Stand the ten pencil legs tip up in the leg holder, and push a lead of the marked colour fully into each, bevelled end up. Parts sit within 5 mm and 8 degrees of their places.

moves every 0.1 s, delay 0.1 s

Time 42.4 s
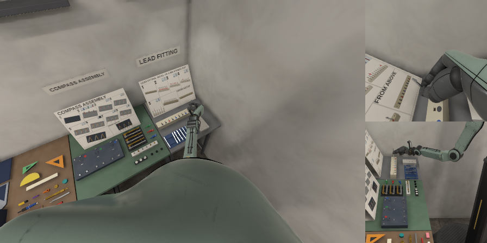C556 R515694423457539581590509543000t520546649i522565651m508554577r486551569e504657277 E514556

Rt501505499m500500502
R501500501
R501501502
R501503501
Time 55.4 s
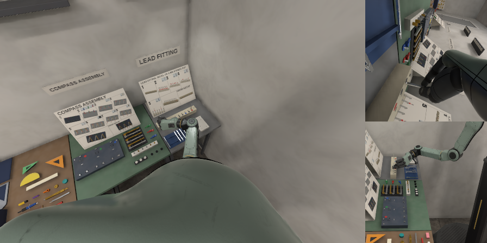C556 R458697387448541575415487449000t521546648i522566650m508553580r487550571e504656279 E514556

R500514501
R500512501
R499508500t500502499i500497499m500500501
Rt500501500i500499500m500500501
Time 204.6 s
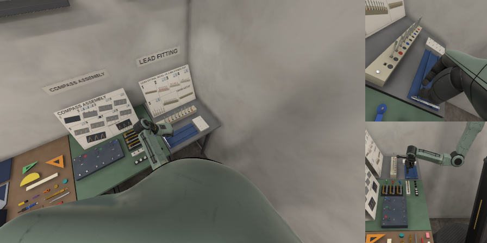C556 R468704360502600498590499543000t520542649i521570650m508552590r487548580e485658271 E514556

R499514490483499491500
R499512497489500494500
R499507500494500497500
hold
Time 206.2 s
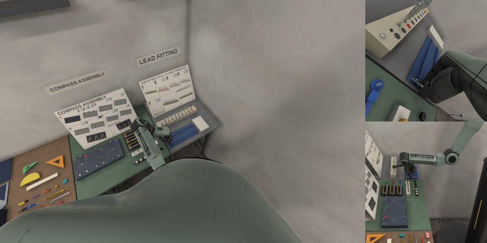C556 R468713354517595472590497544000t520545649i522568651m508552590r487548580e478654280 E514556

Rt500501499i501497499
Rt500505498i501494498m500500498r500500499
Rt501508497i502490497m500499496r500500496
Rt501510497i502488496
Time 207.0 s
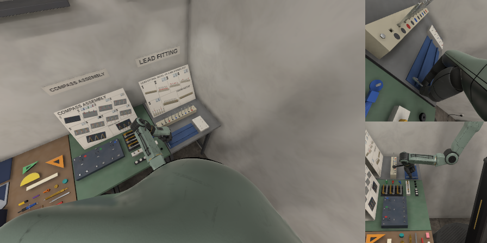C556 R468713354517595473590497544000t520548648i522567651m508552583r487548574e478654280 E514556

R500485502508500505500t501508498i502490497m500500496r500501497
R501480505514500508500t501505499i501494498m500500496r500501497
R501481508520501511500m500501498r500501498
R501483512524501513500t501506498i501493498
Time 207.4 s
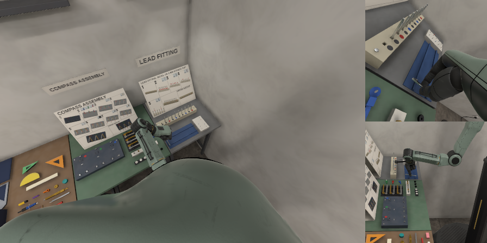C556 R468707356507599488590499544000t519547649i522566650m508552578r487550570e482656274 E514556

R501484514526502514500t501508497m500501500
R500485514527502515500i501491497m500501499r500501499
R499486514527501515500t501509497i501490496
R500486514527501515500t502510497i502489496m500501498r500501498
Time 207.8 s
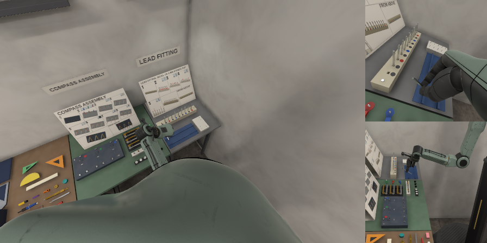C556 R467700364486595527591502542000t519547649i522566650m508553577r487551569e491661261 E514556

R500487515527502515500
R499488516527502515500
R496491519527502514500
R492495523527501514500
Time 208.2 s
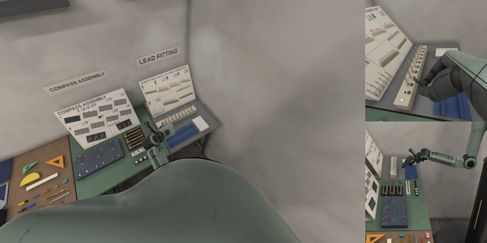C556 R465693372468572561591506541000t520547649i522566650m508554576r487552567e498662248 E514556

R488500525524501514500
R485504526521501512500
R486506523516500509500
R490508515509499506500
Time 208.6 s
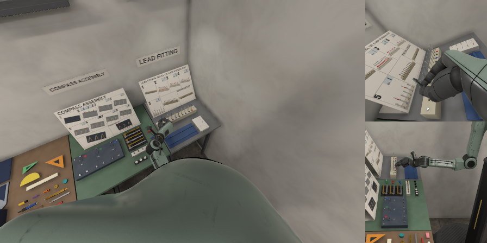C556 R459692384458541581590509542000t520547649i522566650m508554576r487552567e499662248 E514556

R495507507504500503500
Rt502509497i501492497
Rt501506498i500495498
Rt501505499i500496499m500499502r500499502
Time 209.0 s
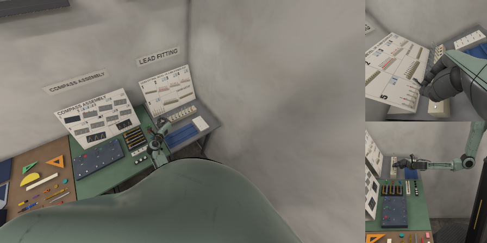C556 R457693387456534583590510543000t520547648i522566650m508554576r487552567e497662251 E514556

Rt501504499m500499503r500499503
R500501501m500499503r500499503
R501501502i501494498m500500503
R501502501
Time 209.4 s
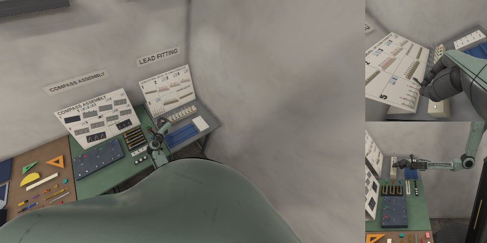C556 R457694387456535583590510543000t520547649i522567651m508553579r487550570e497662251 E514556

R500504500
R500505500
R500506500
R500505500
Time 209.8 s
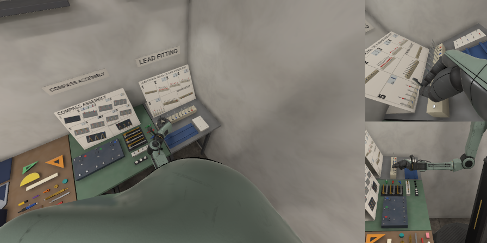C556 R458695387456534583590510543000t520546649i522566650m508553581r487550571e497662251 E514556

hold
hold
hold
R501500499
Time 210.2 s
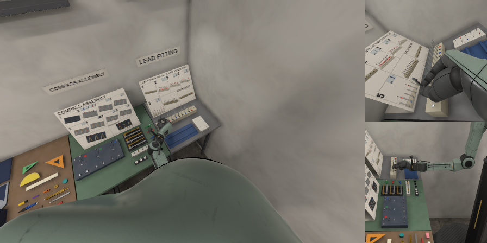C556 R458696387456535583590510543000t520546649i522566650m508553581r487550571e497662251 E514556

R501503499
R500507499
R499511500
R499514500
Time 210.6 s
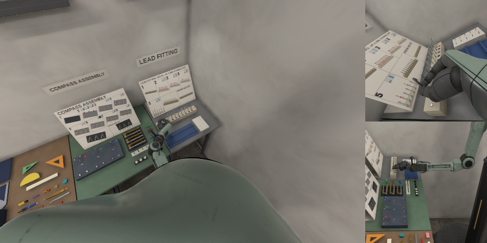C556 R458698387456534583590510543000t520546649i522566650m508553581r487550571e497662251 E514556

R499513500
R500510501t501504499i500497499r500500501
R500505501t500501500i500499500
Rt500499500i500501500r500500499
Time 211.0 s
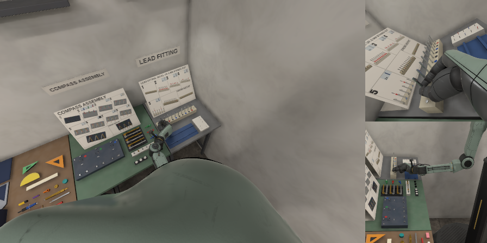C556 R458703387456534583590510543000t520546649i522567650m508553581r487550571e496662253 E514556

Rr500500499
Rt500499500i500501500
R500500500t500499500i500501500
Rt500497500i499503500
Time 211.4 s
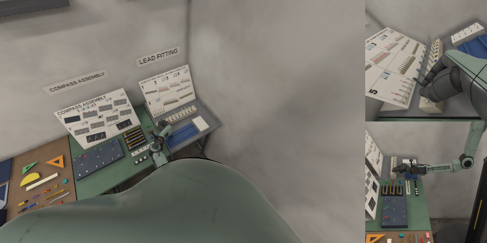C556 R457703387456534583590510543000t520545649i522568651m508553581r487550571e496662253 E514556

hold
Ri500502500m500500503r500499504
Rm500499506r500499506
Rm500499506r500499506
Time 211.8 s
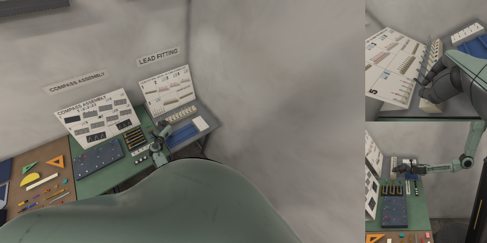C556 R457704387456535583590510543001t519542649i521571650m508553583r487549573e496662253 E514556

Rr500499505
Rm499500503
hold
Rr500500501
R500500499
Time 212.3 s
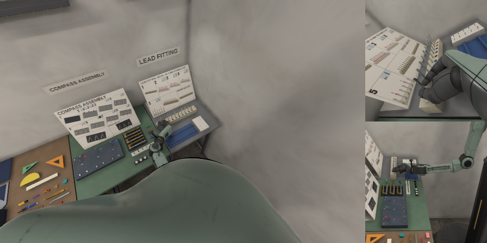C556 R457703387456535583590510543000t520542649i522571650m508552589r487548579e496662253 E514556

R503498494
R507496489
R509495485498500499500
R509494485495500497500t500503500i500498500
